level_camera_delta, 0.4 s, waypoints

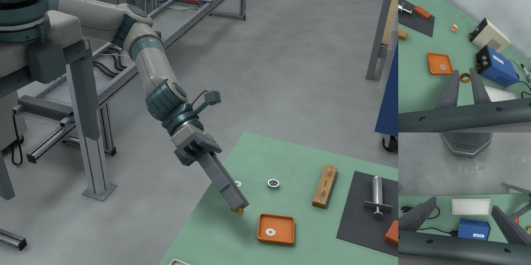R -189 358 455, 0 100 0, 56 0 83, 128. L 68 616 637, 54 43 -72, -34 -68 -65, 24. Camera 691, -1 58 82, 100 1 0

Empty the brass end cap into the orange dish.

R500500500500500500500 L465516503547538436495
